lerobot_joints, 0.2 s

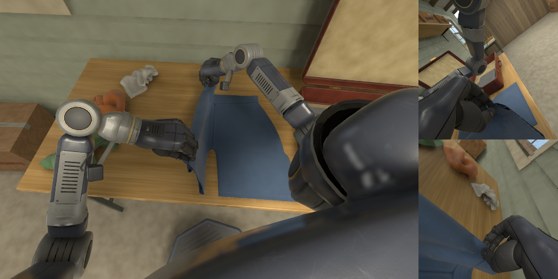R joints 58 47 -63 75 59 -57 -41, 599 -309 931, 20 -8 -98, 79 60 11, 0, tips 17 45 121, 21 59 125, 4 58 124, -13 53 122, -27 55 109. L joints 7 33 -40 102 82 -96 -52, 298 -81 1055, -17 -33 -93, 44 82 -37, 0, tips 17 -46 121, 19 -60 127, 4 -52 124, -13 -50 122, -27 -52 109. Torso joints 656. Base. Head -29 60. Camera 92 -33 1500, 43 -24 -87, -48 -88 0
{"right_j1.pos": 57.6, "right_j2.pos": 47.2, "right_j3.pos": -63.2, "right_j4.pos": 75.2, "right_j5.pos": 59.3, "right_j6.pos": -57.1, "right_j7.pos": -41.3, "right_grip.pos": 0, "right_thumb_x.pos": 16.8, "right_thumb_y.pos": 45.3, "right_thumb_z.pos": 121.5, "right_index_x.pos": 21.2, "right_index_y.pos": 59.3, "right_index_z.pos": 125.4, "right_middle_x.pos": 4.3, "right_middle_y.pos": 57.6, "right_middle_z.pos": 124.5, "right_ring_x.pos": -12.6, "right_ring_y.pos": 52.9, "right_ring_z.pos": 122.1, "right_little_x.pos": -27.1, "right_little_y.pos": 55.3, "right_little_z.pos": 109.4, "left_j1.pos": 7.2, "left_j2.pos": 33.5, "left_j3.pos": -40.2, "left_j4.pos": 101.7, "left_j5.pos": 81.6, "left_j6.pos": -96.5, "left_j7.pos": -52.2, "left_grip.pos": 0, "left_thumb_x.pos": 16.9, "left_thumb_y.pos": -46.3, "left_thumb_z.pos": 121.2, "left_index_x.pos": 19.1, "left_index_y.pos": -59.8, "left_index_z.pos": 126.5, "left_middle_x.pos": 3.8, "left_middle_y.pos": -51.9, "left_middle_z.pos": 123.9, "left_ring_x.pos": -12.6, "left_ring_y.pos": -49.8, "left_ring_z.pos": 122.0, "left_little_x.pos": -27.3, "left_little_y.pos": -51.5, "left_little_z.pos": 108.9, "t1.pos": 655.6, "forward.pos": 0.0, "left.pos": 0.0, "turn_left.pos": 0.0, "pan.pos": -28.5, "tilt.pos": 60.2}

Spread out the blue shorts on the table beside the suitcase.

{"right_j1.pos": 59.8, "right_j2.pos": 46.7, "right_j3.pos": -63.1, "right_j4.pos": 76.4, "right_j5.pos": 60.5, "right_j6.pos": -57.8, "right_j7.pos": -44.3, "right_grip.pos": 0, "right_thumb_x.pos": 18.1, "right_thumb_y.pos": 64.3, "right_thumb_z.pos": 112.2, "right_index_x.pos": 20.1, "right_index_y.pos": 42.5, "right_index_z.pos": 118.7, "right_middle_x.pos": 4.1, "right_middle_y.pos": 51.4, "right_middle_z.pos": 121.6, "right_ring_x.pos": -12.6, "right_ring_y.pos": 53.2, "right_ring_z.pos": 122.0, "right_little_x.pos": -27.5, "right_little_y.pos": 55.7, "right_little_z.pos": 109.4, "left_j1.pos": 4.2, "left_j2.pos": 33.2, "left_j3.pos": -40.4, "left_j4.pos": 102.6, "left_j5.pos": 80.9, "left_j6.pos": -93.1, "left_j7.pos": -49.6, "left_grip.pos": 0, "left_thumb_x.pos": 18.5, "left_thumb_y.pos": -65.3, "left_thumb_z.pos": 111.6, "left_index_x.pos": 19.9, "left_index_y.pos": -39.7, "left_index_z.pos": 118.5, "left_middle_x.pos": 4.4, "left_middle_y.pos": -46.8, "left_middle_z.pos": 121.2, "left_ring_x.pos": -12.6, "left_ring_y.pos": -49.7, "left_ring_z.pos": 122.0, "left_little_x.pos": -27.2, "left_little_y.pos": -51.5, "left_little_z.pos": 109.0, "t1.pos": 655.6, "forward.pos": -0.2, "left.pos": 0.0, "turn_left.pos": 0.0, "pan.pos": -28.4, "tilt.pos": 60.3}
